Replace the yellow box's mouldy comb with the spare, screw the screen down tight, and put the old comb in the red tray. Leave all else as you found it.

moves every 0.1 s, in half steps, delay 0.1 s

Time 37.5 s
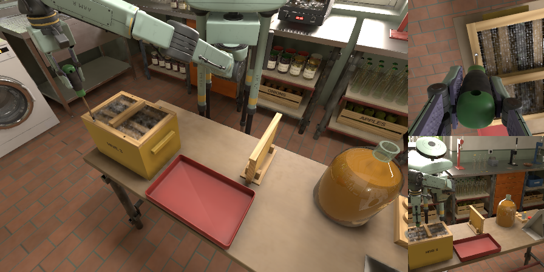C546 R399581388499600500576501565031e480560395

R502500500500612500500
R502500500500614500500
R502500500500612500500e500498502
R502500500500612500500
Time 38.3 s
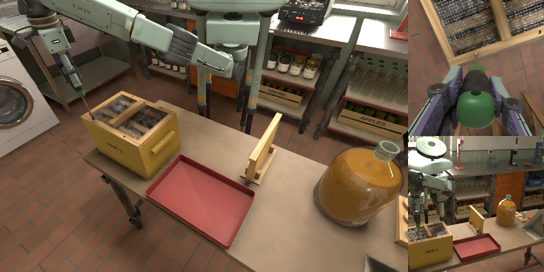C546 R399581388500600501562501421031e479561395

R500498500500614500500e500496504
R500500498500612500500
R500498498500616500500e500498504
R500500498500612500500
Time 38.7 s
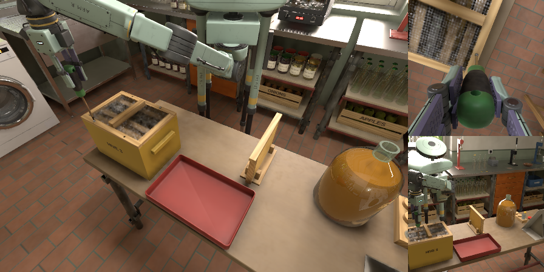C546 R399581388501600501480501402031e479561395

R500498498500614500500e502498502
R498500498500614500500
R498500500500612500500e502500502
R498500500500612500500
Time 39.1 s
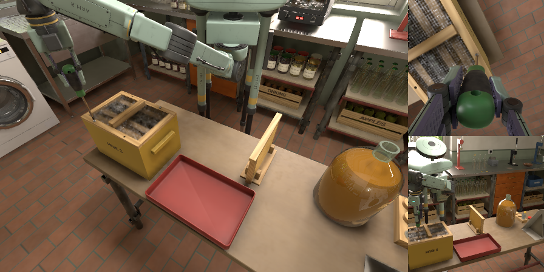C546 R399581387501600499412501452031e479561395

R498498500500612500500
R498500500500614500500e502502498
R498502500500604500500
R500506500500564500500
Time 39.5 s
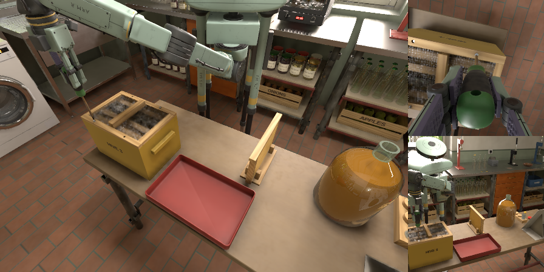C546 R399581387500600499411501545031e479561395

R500512500500516500500
R500510500500456500500
R502506500500410500500
R502508498500388500500
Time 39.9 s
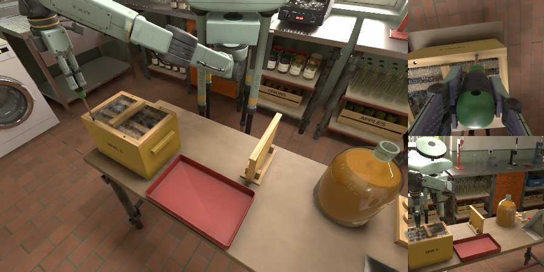C546 R399582388500600499418501557031e479562394

R500506498502386500500e507486508
R500504500502384498500
R500504502500388498500
R502504502500386500500e504498498
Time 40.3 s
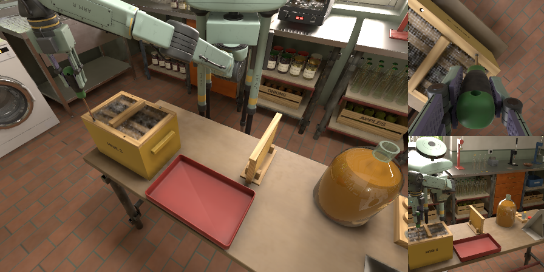C546 R399582387501600500401500486031e480559396

R502504500500384500500
R500504500500386500500e500502498
R500504502500386500500
R500504502500384500500e502502496
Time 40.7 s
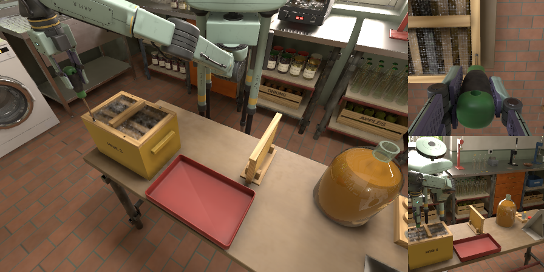C546 R399582388501600500454501411031e481558396

R498504500500386500500
R498504500500386500500e500502496
R498504500500384500500
R498504500500384500500e504502496
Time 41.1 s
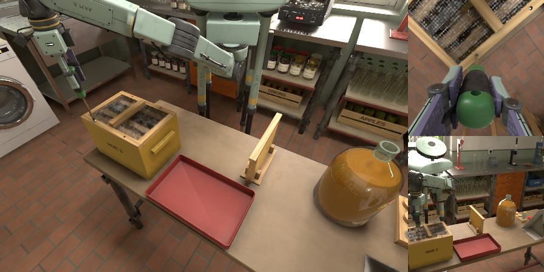C546 R399582388501600501538501408031e481558396

R498504500500384500500
R498504500500384500500e502502496
R498504500500386500500
R498504498500384500500e500504496
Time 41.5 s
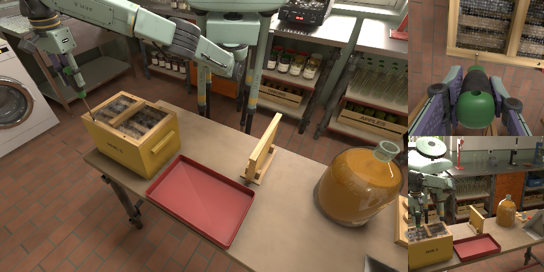C546 R399582388499600501591501459031e482558395

R498504498500384498500
R498504498500382498500e498504500
R498504498500386500500
R500504498500384500500e500502498
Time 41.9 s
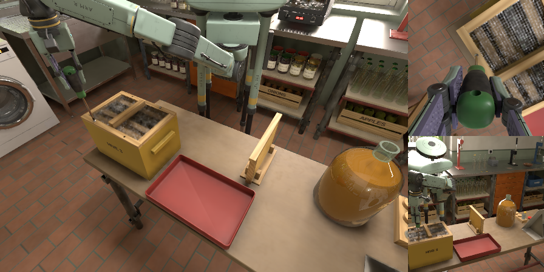C546 R399582388499600501590501543031e482558396

R498504498500394498500
R498504498500432498500
Re500506496
R502504500500496500500
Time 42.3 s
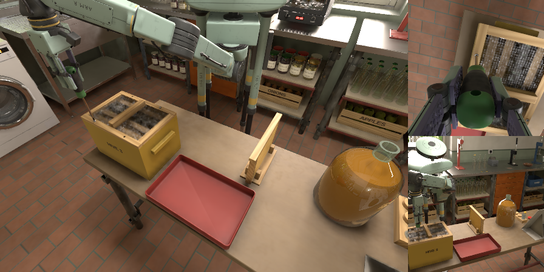C546 R398582388499600500530501595031e481558396

hold
R500504498
hold
hold
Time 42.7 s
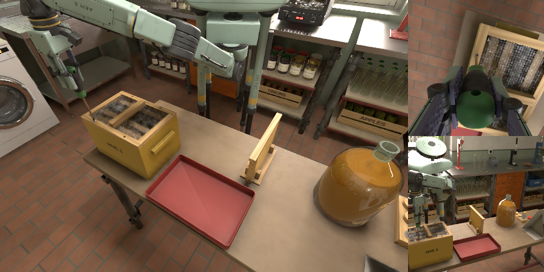C546 R399582388498600499529501596031e482558395

R500498500
R500492500500506500500
R500490500500546500500
R502494502500590500500
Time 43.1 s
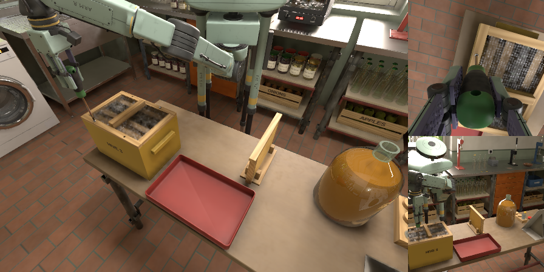C546 R398582388499600500530501595031e481558396

R500500502500612500500
R502500500500614500500
R502500502500614500500
R502500500500612500500
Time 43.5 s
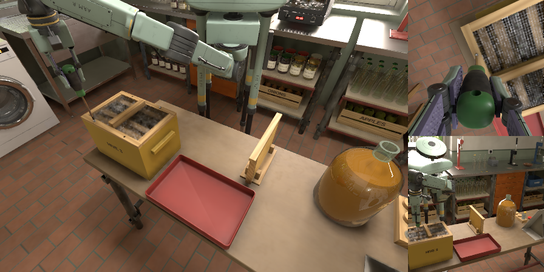C546 R399581388499600501588501548031e480560395

R502500500500612500500e498502500
R502500500500612500500
R502498500500614500500e500496504
R500500500500612502500e502492504
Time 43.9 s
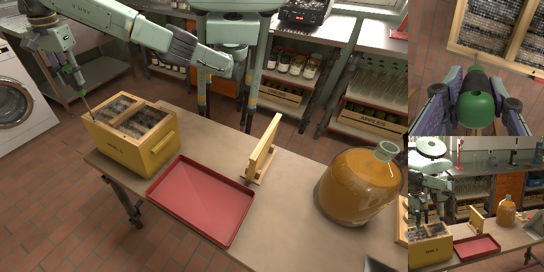C546 R399581388500600501597501474031e479562394

R500500498500614502500
R502498498500614500500e500496504
R500500498500614500500
R500498500500616500500e500494506
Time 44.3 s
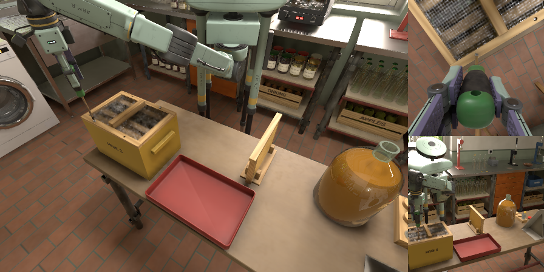C546 R399581388500600502544501410031e479561395

R500500498500614500500
R500498498500612500500e500498502
R500500498500612500500
R498500498500612500500e502500502
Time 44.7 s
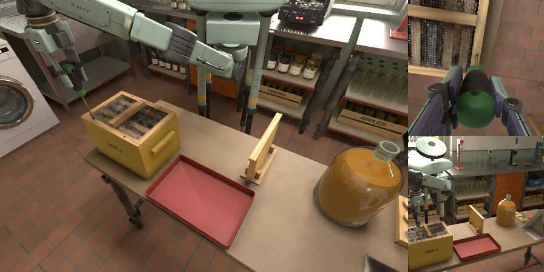C546 R399581388502600500450501413031e479560396

R498502498500614500500
R498500500500614500500e502500500
R498500500500612500500
R500498500500612500500e502502498
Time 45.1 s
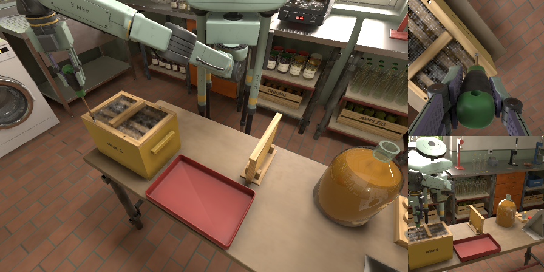C546 R399581387501600499404501471031e479561396

R498500500500614500500
R498500502500606500500e502502498
R498506502500566500500
R500512500500514500500
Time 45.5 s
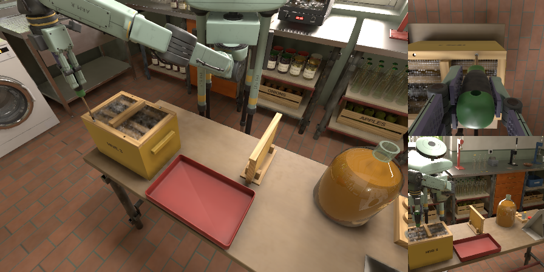C546 R399581388500600498421501561031e479561395

R502510498500456500500
R502508498500410500500
R500508498502388498500
R500506500502386498500
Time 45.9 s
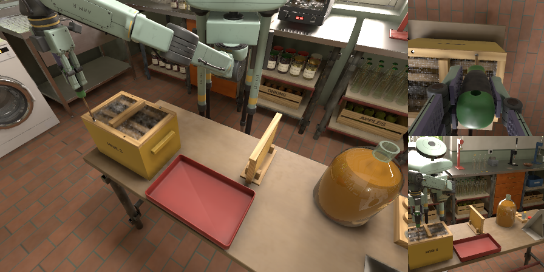C546 R399582387500600498408500540031e480561394

R502506500500384498500
R502506500500386500500
R502506500500386500500
R500504502500384498500e500502502
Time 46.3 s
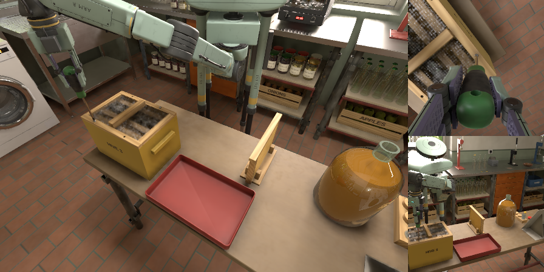C546 R399582387501600499410500456031e481559396

R500506502500386498500
R500506500500384500500e502502498
R500506500500384500500
R498504500500388500500e502504496
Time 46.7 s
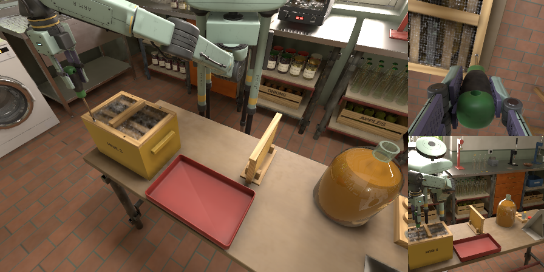C546 R400582388501600500476501403031e481558396

R498506500500386500500
R498506500500382500500e504502496
R498506500500386500500
R498506500500384500500e502504494
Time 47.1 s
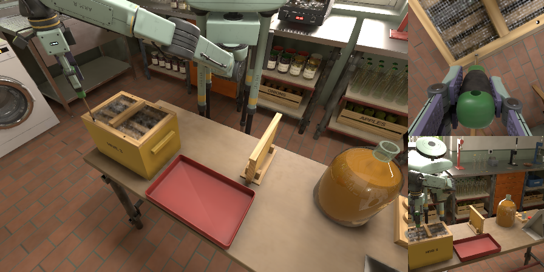C546 R399582388500600501557501418031e481558396

R498506500500386500500
R498506498500384500500e502502496
R498506498500386500500e500504496
R498506498500384498500e500504496
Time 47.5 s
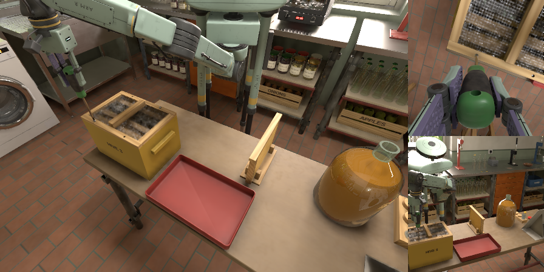C546 R399582388499600501600501490031e482558396

R498506498500386498500
R498506498500386500500e500502498
R498506498500384500500
R498506496500392498500e496504500
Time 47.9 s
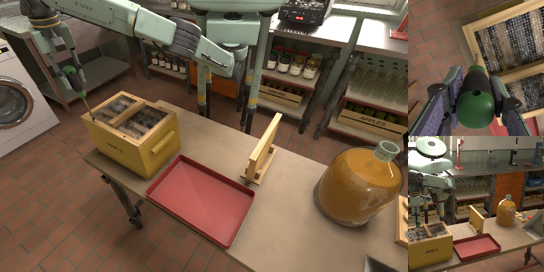C546 R399582388498600500572501570031e482558395

R498506498500432498500
hold
hold
R500506498500498500500
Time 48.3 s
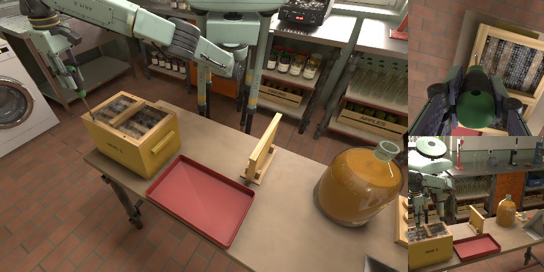C546 R398582388499600499529501596031e481558396

hold
hold
R500498498
R500492498502506500500
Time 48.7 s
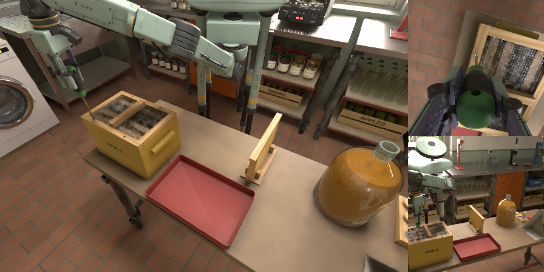C546 R398582388498600499528501596031e482558396

R500490500500548500500
R502496502500590500500
R502500502500610500500
R500500500500612500500
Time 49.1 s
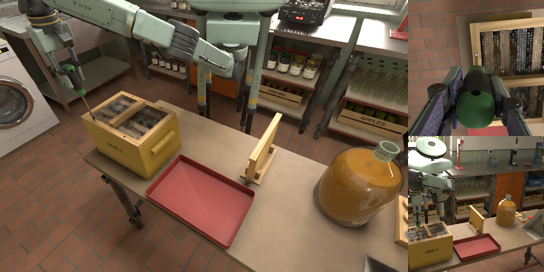C546 R399581388499600501568501573031e481559396

R502498502500612500500
R502500502500614500500
R502500500500614500500e498502502
R502500500500612500500
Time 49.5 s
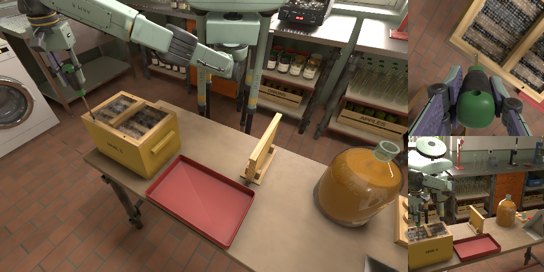C546 R399581388500600502600500496031e479561394

R502498500500612502500e502496502
R500500498500612502500e502492504
R502500498500614500500
R500500500498614500500e498496504
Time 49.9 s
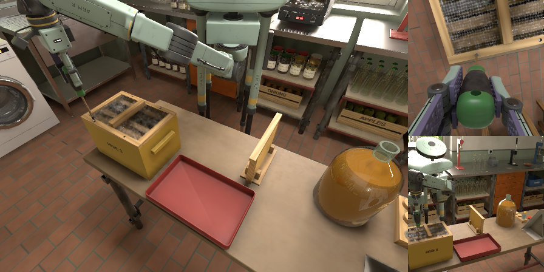C546 R399581388500600502561501421031e479561395

R500500498500612500500
R502498498500612500500e500496502
R500500498500614500500
R500500498500612500500e502496502
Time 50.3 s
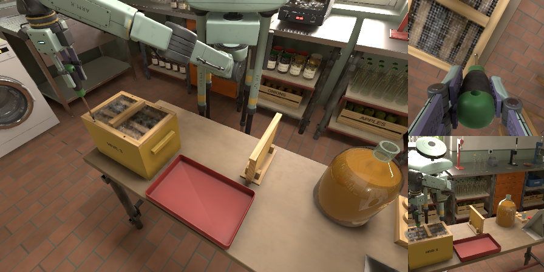C546 R399581388502600500480501402031e479560396

R498500498500612500500
R498498498500612500500e500500502
R498500500502612500500
R498500500500614500500e502500500
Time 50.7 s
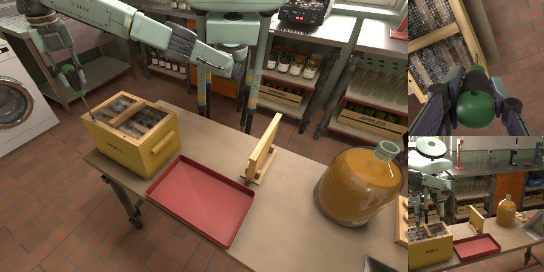C546 R399581387502600499413501451031e479560396

R498500500500614500500
R500498500500614500500
R498500500500612500500e502502498
R498502500500604500500
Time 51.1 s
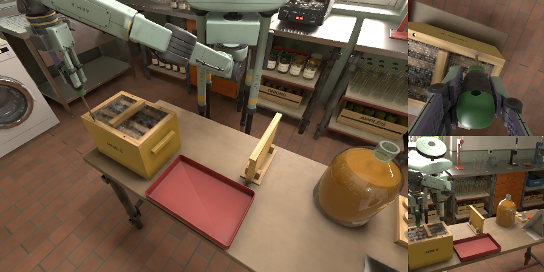C546 R399581387500600499407501536031e478561395

R500506502500562500500
R500512500500516500500
R500510498500456500500
R502508498500410500500
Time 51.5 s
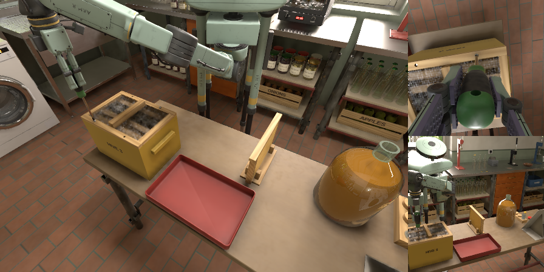C546 R399582388499600498423501563031e479562394

R502508498500390498500
R500506500500384498500
R500506500500382498500
R502506500500386500500
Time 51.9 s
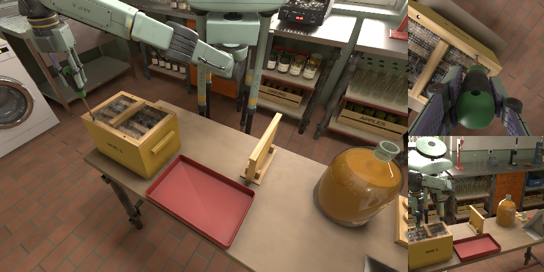C546 R399582387501600499401501487031e480560395

R502506500500384500500
R500506500500386500500
R500506500500384498500e500502500
R500506500500384500500
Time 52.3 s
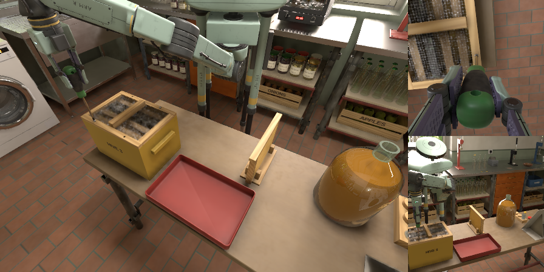C546 R399582388501600500445501416031e481558396

R500506500500384500500e502504496
R500506500500386500500
R498506500500384498500e500504496
R498506500500386498500
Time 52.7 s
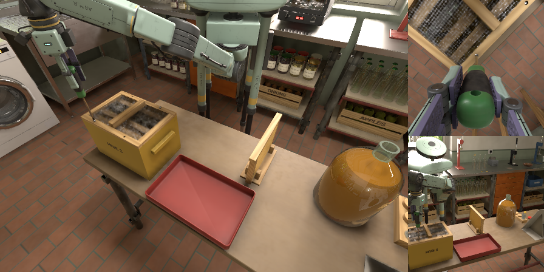C546 R400582388501600501528501404031e481558396

R498506500500384500500e502504494
R498506500500384500500
R498506500500386500500e502502496
R498506500500388498500
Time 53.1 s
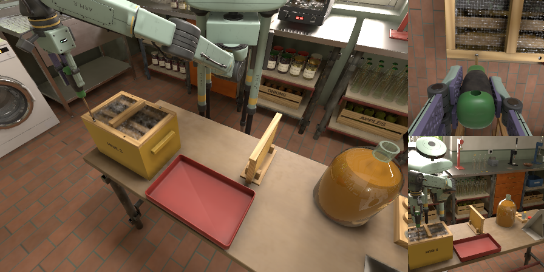C546 R399582388499600502591501460031e481558396

R498506498500384498500e502502498
R498506498500382500500e500504496
R498506498500386500500
R498506498500386498500e500502500
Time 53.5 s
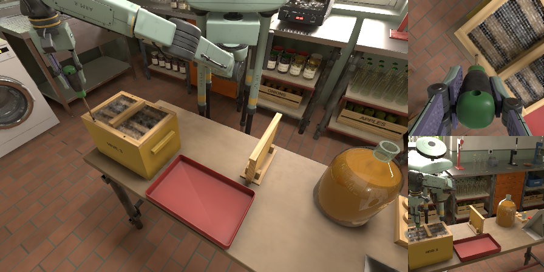C546 R399582388498600501590501544031e482558395

R498506498500386498500e498506496
R500506496500392498500
R500506496502434500500e500504498
R500506498500474500500
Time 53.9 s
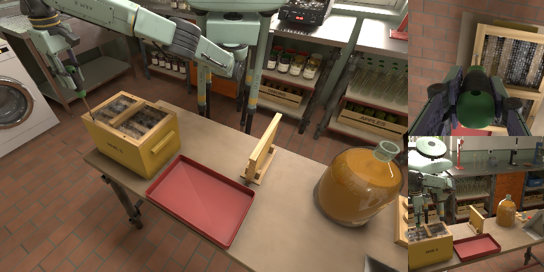C546 R399582388498600499539501592031e482558396

R500506500500494498500
hold
hold
R500498498
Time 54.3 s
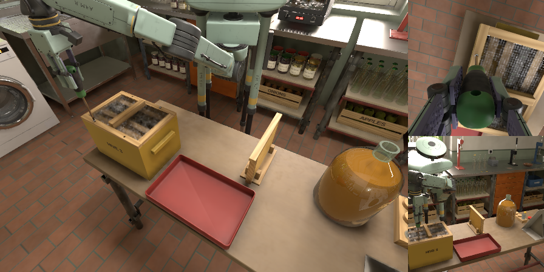C546 R399582388498600499528501596031e482558396

R500490498500506500500
R500490500500548500500
R500496502500590500500
R500500502500608500500
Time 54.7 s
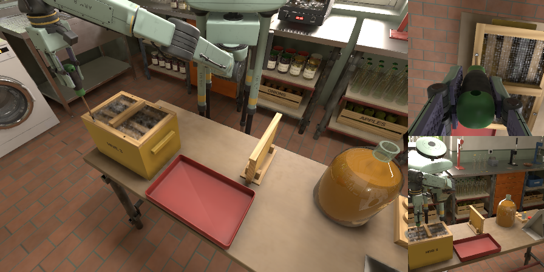C546 R399581388498600500551501586031e481558396

R502500502500614500500
R502498502500614500500
R500500500500612500500
R502500500500612500500e498500500
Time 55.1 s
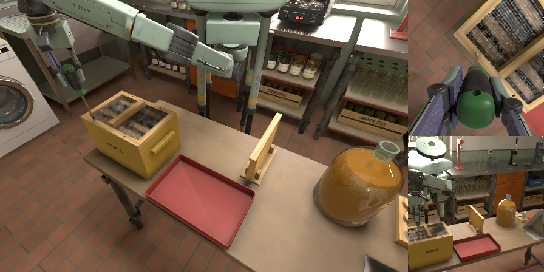C546 R399581388499600501596501528031e480561395

R502500500498610500500
R502500500500614500500e502494506
R502500500500614500500
R502498498500612502500e502494504
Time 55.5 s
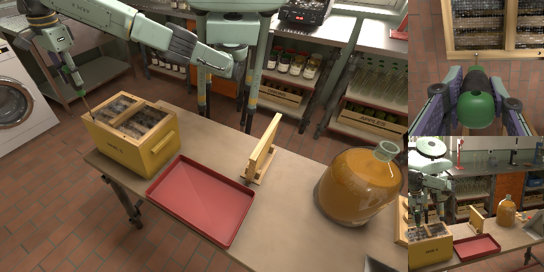C546 R399581388501600502577501437031e479561395

R500500498500614500500
R500500498500614500500e498496504
R500500498500614500500
R500498498500612500500e502496502
